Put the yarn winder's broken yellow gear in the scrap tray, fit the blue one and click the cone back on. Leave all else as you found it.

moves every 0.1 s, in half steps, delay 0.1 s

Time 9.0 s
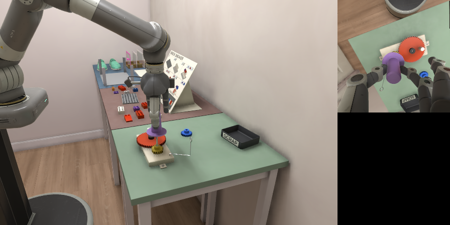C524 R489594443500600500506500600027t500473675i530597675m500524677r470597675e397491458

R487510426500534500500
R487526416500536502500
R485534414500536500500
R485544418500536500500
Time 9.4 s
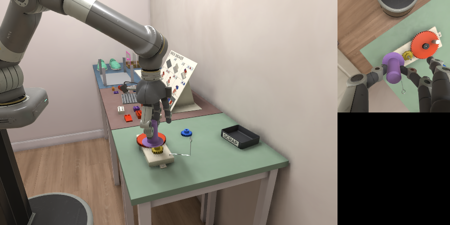C524 R486597426500600500530500595027t500473675i530594677m500524677r470594677e397493453

R485548426500536500500
R489554440500536500500
R493550456500534500500
R496536476498526498500
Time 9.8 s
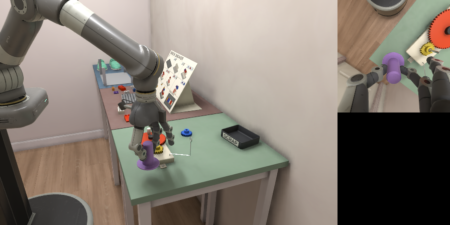C524 R483608411499600501556500583027t500473675i530594677m500524677r470594677e400498447

R498522492498520498500
R498510500
R500506500500502500500
hold
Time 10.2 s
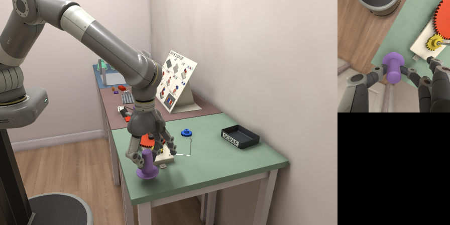C524 R483613409500600500565500576027t500473675i530594677m500524677r470594677e402500446

R500500500
hold
hold
hold
R498510500
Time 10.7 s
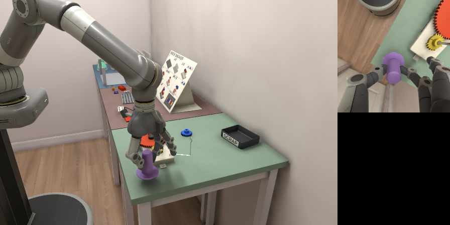C524 R483613409500600500565500576027t500473675i530594677m500524677r470594677e402501446

R498520500
R498528500
R500528500
R500522500
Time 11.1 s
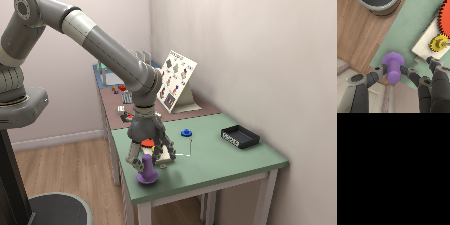C524 R483618409500600500565500576027t500473675i530594677m500524677r470594677e403502445

R500516500
R500510500
R500506500
hold
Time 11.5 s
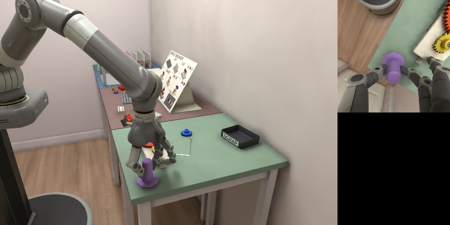C524 R483621409500600500565500576027t500473675i530594677m500524677r470594677e404504444

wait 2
R500500500t500515495m500476491
Rt500499500m500499500
Rt500498500m500501500
Rt500498500m500502500
R500494500t500497500m500503500
R500490500t500493500i500509496m500508500r500509496
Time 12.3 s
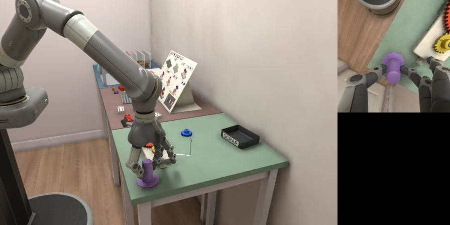C524 R483621409500600500565500576032t500470676i530594677m500526678r470594677e404504444

R500484500t500486500i500517491m500514500r500517491
R500480500t500490500i500519489m500511500r500519489
R500468500i500515490r500515490
R500454502i500513490r500513490
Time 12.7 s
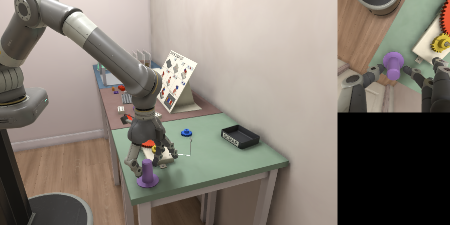C524 R483618409500600500565500576054t500460676i530608670m500537678r470608670e403503445

R500436510498502498500i500511491r500511491
R502426522496502494500i500508493r500508493
R507432546496502490500i500505496r500505496
R511452568494504488500
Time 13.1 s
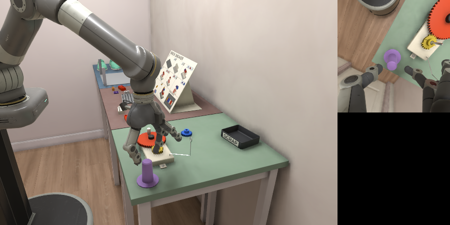C524 R483605411503600498566499575057t500459676i530622659m500539678r470622659e398496449

R513478586494504488500i500501499r500501499
R513502594494504488500
R513522590492504488500
R513538582492504488500
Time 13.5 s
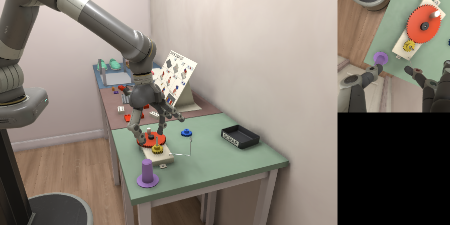C524 R486599429512599494568496573058t500458676i530624657m500539678r470624657e393487459

R511548568494504486500
R507550548494504486500
R502538528496502488500
R500522512496500492500
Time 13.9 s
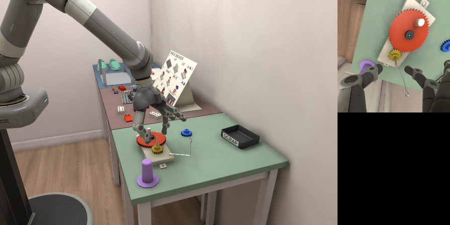C524 R489609444521597487570494571058t500458676i530624657m500539678r470624657e393486468

R500512500498500496500
R500508500
hold
hold
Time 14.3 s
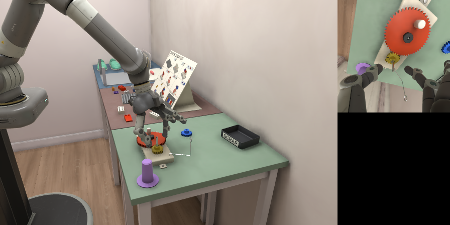C524 R489612445525596486570492571058t500458676i530624657m500539678r470624657e394486469

hold
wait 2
R500510500t500508500m500492500
R500520500t500512500m500488500
R502528500t500512500m500488500
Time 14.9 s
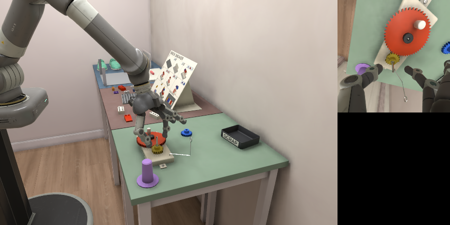C524 R489613445525596486570492571056t500459676i530624657m500538678r470624657e394487469

R502528500t500512500m500488500
R500522500t500512500m500488500
R498514500t500502499m500497499
Rt500505499i500497503m500492498r500497503
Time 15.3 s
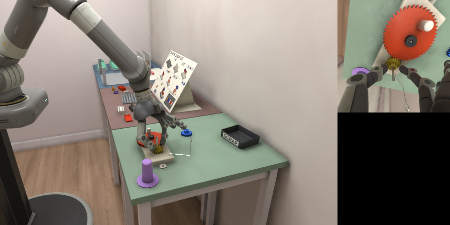C524 R489619445525596486570493571027t500473676i530624657m500523678r470624657e397489469

Rt500508497i500493506m500489495r500493506
Rt500511497i500493506m500485495r500493506
Ri500492506r500492506
Ri500492506r500492506
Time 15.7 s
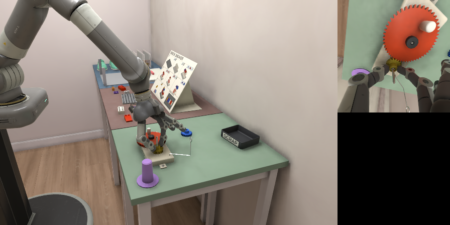C524 R489620445525596486570492571018t500477675i530619661m500518677r470619661e398489469

Ri500492506m500487496r500492506
Ri500492505r500492505
Ri500492505r500492505
R502498502i500492505m500487495r500492505
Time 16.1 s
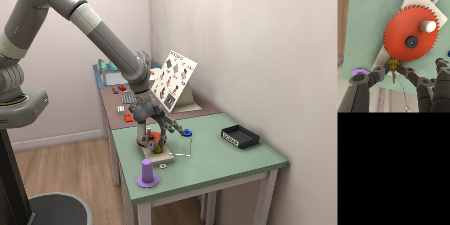C524 R489620445525596486570492571018t500477675i530610668m500518677r470610668e398489469

R500488502i500492505r500492505
R500474500t500510497i500492505r500492505
R500454500
R500440500
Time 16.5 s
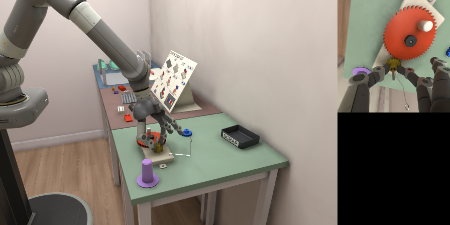C524 R489617445525596486570492571018t500477675i530601674m500518677r470601674e396488469

R500436500
R502440502i500501499r500501499
R516452508500492500500
R534462516500484500500
